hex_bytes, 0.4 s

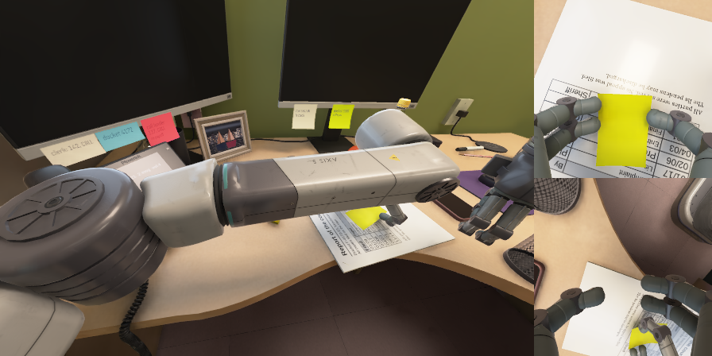R 398 254 213, 0 100 1, -76 0 -65, 35, tips 0 -27 130, 12 25 130, -12 25 131. L 280 321 315, 37 90 25, 51 3 -86, 45, tips 0 32 130, 12 -29 131, -12 -30 131. Head -6 8. Camera 340, 3 60 80, 100 -5 0

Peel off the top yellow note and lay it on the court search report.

7FE8018008008007FFB8380080080080080080080080080083A7FA7728008007FF68480090C8DD8006EB8DC8006F08DB800800
